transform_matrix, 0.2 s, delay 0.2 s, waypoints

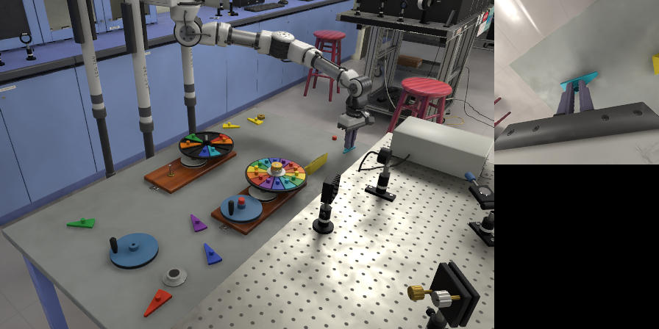R 908 24 21, 0 0 -100, -48 -88 0, 10. Base. Camera 1123 -1282 693, -37 77 -52, 89 45 2
matrix: 0.878 -0.479 0.000 0.908 -0.479 -0.878 0.003 0.024 -0.001 -0.002 -1.000 0.021; gripper: 0.010
base: 0.000 0.000 0.000

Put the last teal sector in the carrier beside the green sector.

matrix: 0.881 -0.472 0.002 0.900 -0.472 -0.881 0.006 0.018 -0.001 -0.006 -1.000 0.040; gripper: 0.008
